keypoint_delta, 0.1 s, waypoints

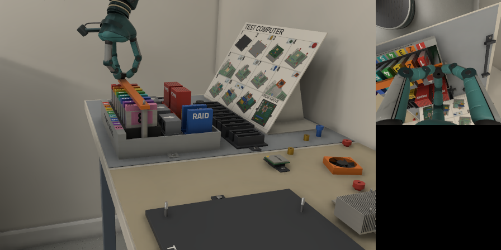R -177 197 1030, 6 99 9, 46 -11 88, 17, tips 0 -16 150, 14 8 151, -16 9 152. Base. Camera 331, 1 32 95, 100 -3 0

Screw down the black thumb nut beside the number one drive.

R497499506497500509525500464t500525485i468482475m535480472 B500500500
